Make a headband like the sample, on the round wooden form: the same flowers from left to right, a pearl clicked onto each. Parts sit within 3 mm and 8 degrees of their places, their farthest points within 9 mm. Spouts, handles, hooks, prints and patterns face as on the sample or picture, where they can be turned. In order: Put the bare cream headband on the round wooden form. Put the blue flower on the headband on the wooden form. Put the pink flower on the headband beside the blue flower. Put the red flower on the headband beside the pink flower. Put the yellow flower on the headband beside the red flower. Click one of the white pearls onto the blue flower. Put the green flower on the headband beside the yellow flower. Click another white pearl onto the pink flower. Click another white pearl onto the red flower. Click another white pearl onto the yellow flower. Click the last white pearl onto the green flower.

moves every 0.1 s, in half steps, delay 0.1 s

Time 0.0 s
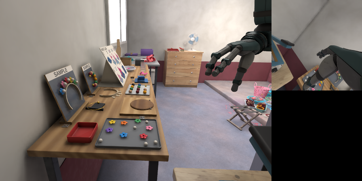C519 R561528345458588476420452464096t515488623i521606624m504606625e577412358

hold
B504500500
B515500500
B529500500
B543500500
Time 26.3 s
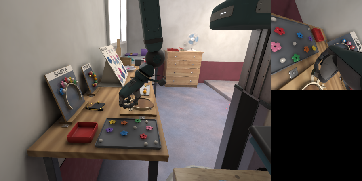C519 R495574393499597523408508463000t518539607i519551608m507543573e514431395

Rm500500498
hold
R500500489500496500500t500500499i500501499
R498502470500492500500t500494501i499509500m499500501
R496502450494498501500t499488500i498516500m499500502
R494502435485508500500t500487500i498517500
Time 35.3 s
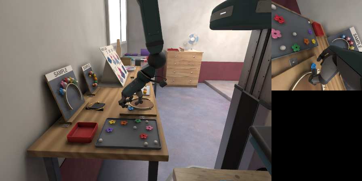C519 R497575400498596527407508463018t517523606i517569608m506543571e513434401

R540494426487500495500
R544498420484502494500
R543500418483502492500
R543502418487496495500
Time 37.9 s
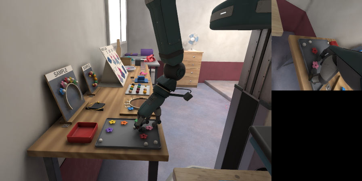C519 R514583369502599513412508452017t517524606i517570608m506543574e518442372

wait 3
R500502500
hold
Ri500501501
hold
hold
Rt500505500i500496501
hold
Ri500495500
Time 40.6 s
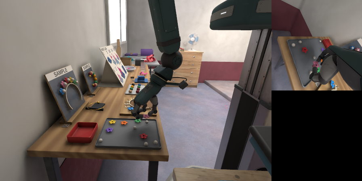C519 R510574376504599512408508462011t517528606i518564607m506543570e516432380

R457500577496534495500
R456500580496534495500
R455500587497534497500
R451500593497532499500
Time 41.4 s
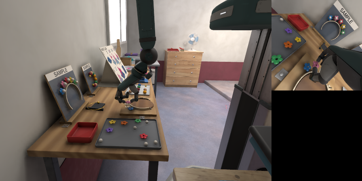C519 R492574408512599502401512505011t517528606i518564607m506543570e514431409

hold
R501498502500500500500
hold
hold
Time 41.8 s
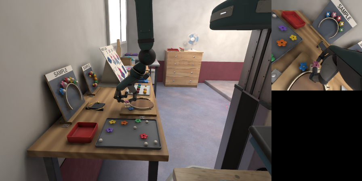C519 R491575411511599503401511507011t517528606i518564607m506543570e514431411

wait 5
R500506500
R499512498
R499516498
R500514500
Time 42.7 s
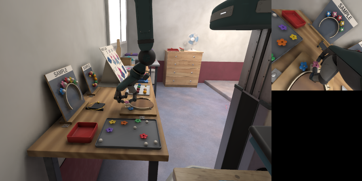C519 R491576410512599503401511506011t517528606i518564607m506543570e514433411

R500512500
R500510500
R500508500
hold
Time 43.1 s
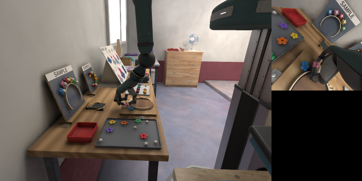C519 R491579410512599503401511506011t517528606i518564607m506543570e514435411

hold
Ri500499500
Rt500501500
Rt500499500i500501500
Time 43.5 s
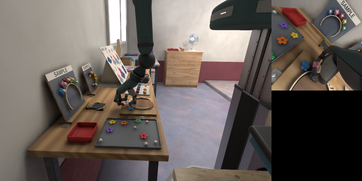C519 R491579410512599503401511506011t517528606i518565607m506543570e514436411

Rt500496500i500503500
Rt499495501i499504500
Rt499496500
hold
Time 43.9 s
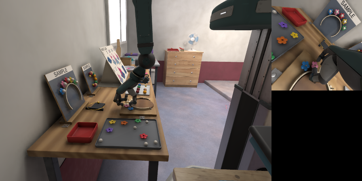C519 R491579410512599503401511506014t517525606i517567608m506543570e514436411

Rt500498500
hold
hold
R500490500
R501478497500498500500
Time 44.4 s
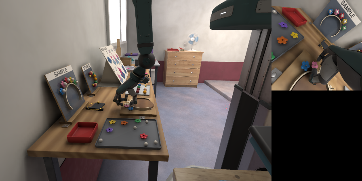C519 R491579410512599503401511506018t517523606i517569608m506543570e514436411

R508472477500494500500t500501500m500500501
R516472452501488502500i500501499m500500503
R526482423500482504500i500501500
R531492406497478508500
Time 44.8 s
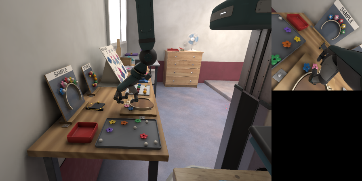C519 R493574406511599503401511502017t517523606i517569608m506543571e514431407

R536500397496478511500m500501501
R535502395495476513500
R535502395495476513500m500500501
R535500395494474511500
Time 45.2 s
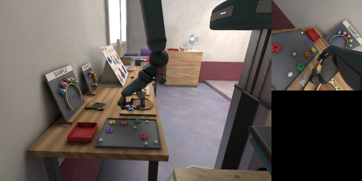C519 R499574386503600502401503485018t517524606i517570608m506544574e514432391

R535502395496472506500
R533504401497472503500
R526508419498478501500
R520510441497484499500
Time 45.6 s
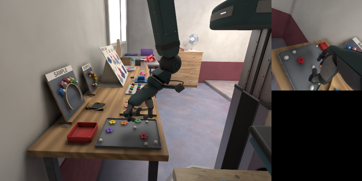C519 R506574365497600500406497466018t517524606i517570608m506543574e518435373

R512508468
R506504489500496500500
R501500497
R499498498500500500500
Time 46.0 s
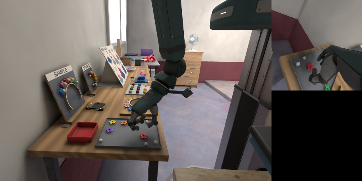C519 R508576357498600499409497459018t517524606i517570608m506543574e520437367

hold
R500500500
hold
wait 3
R500514500
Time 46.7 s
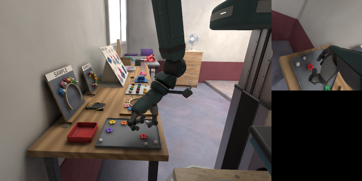C519 R508575357498600499409498459018t517524606i517570608m506543574e521437367

R500528500
R500536500
R500534500
R500524500
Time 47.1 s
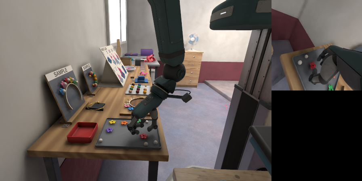C519 R508580357498600499409498459018t517524606i517570608m506543574e520441366

R500514500
hold
R500502500
hold
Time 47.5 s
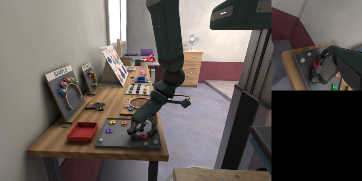C519 R508584357498600499409497459018t517524606i517570608m506543574e520445366

hold
Rt501505500i501495500
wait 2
Ri500495500
Ri500495500
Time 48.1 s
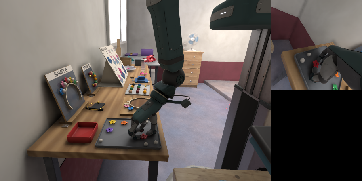C519 R508584357498600499409498459011t517528606i518566608m506543574e520445366

Rt500497500i499500500
Rt500499500i500500499m500500499
Rm500500498
Rt500502500i500498500m500500497
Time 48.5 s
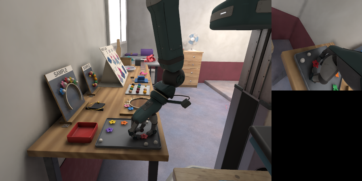C519 R508584357498600499409498459012t517527606i518564607m506543574e520445366

hold
Rt500501500
Rt500501500m500500499
Ri500498500
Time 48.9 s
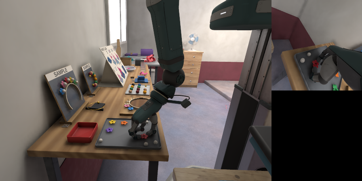C519 R508584357498600499409498459010t517528606i518563608m506543571e520445366

R500496500
R500486500i500498499
R499468507500502500500t500501500i500497499
R496448521500506500500
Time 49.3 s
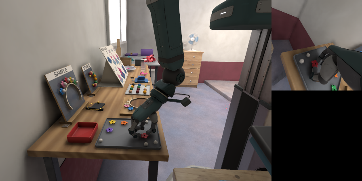C519 R508582357498600499409497459009t517529606i518562608m506543570e520444366

R487448545499514498500
R478470570498526496500t500501499
R474490585496534495500
R474498585495536493500
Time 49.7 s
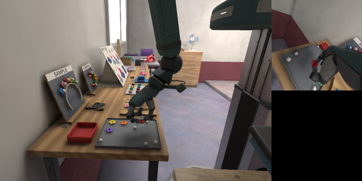C519 R505574368499600498404499472008t517529607i518562608m506543570e518435374

R476500580495534493500
R478500579495534493500
R478500579492534492500
R478500579492534492500
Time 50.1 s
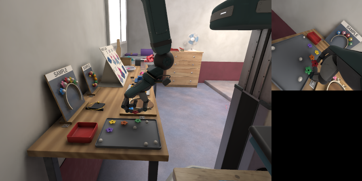C519 R501574384503600493400503497008t517529606i518562608m506543570e514434389

R477500582493534494500
R475500589494534496500
R472500597497534497500
R471502604497532499500
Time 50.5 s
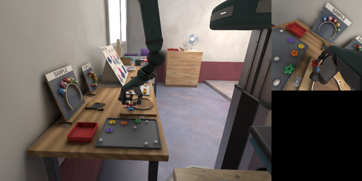C519 R496574401505599487403507522008t517529606i518562608m506543570e514432403

R474506596500526500500
R481512576500518500500
R488512549502510499500
R497506523
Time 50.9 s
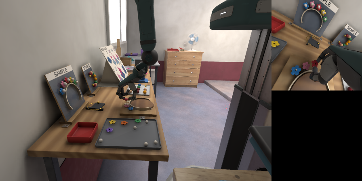C519 R490575418503599485408508538008t517529606i518562608m506543570e515433417

hold
R501500502501500502500
R501500502
hold
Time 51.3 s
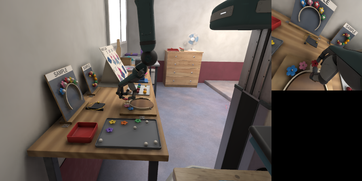C519 R490576419502599486408508539008t517529606i518562608m506543570e515434419

hold
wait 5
R498506501504494498500
R497510503507490497500
R499512503506492498500
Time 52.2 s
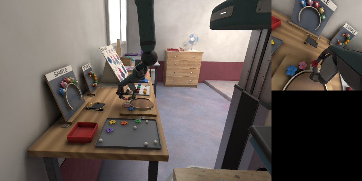C519 R490576420503599487408508537008t517529606i518562608m506543570e515434420

R498510501
R500508500
R500506500
R500506500
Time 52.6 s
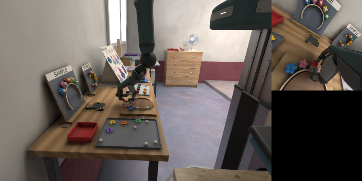C519 R490578420504599489406508534008t517529606i518562608m506543570e515436420

hold
hold
hold
Ri500499499
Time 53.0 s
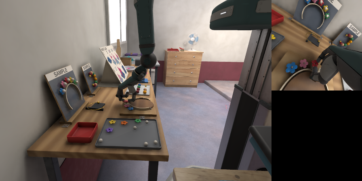C519 R490579420504599489406508534008t517529606i518562608m506543570e515437420

Ri500499500
Rt500498500i500502500
Rt499495500i499504500
Rt499492502i499508500m500500501
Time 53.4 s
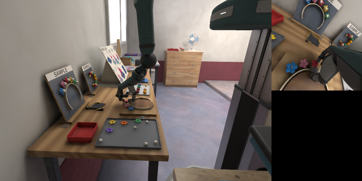C519 R490579420504599489406508534010t517528606i518563608m506543570e515437420

Rt499494501m500500502
Rt500496500m500500503
hold
hold
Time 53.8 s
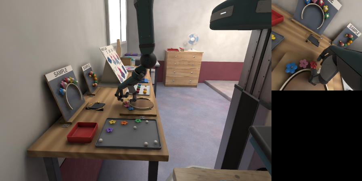C519 R490579420504599489406508534020t517522606i517570608m506543573e515437420

Rm500500501
Rt500501500
hold
Rt500503500
R500494500
R500484500
R496476486500496500500
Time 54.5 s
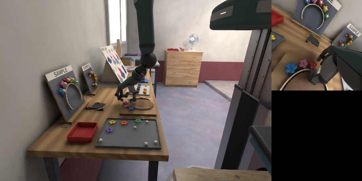C519 R490578420504599489406508534018t517524606i517570608m506543574e515436420

R489474465502488499500
R485478450504478500500
R486490447510470502500
R487498451512468503500
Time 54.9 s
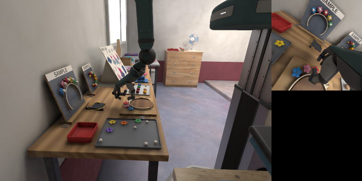C519 R488574413505600492403507524017t517524606i517570608m506543574e515432415

R488500457515466504500
R489500459515466504500
R491500460516468506500
R491500460515468509500
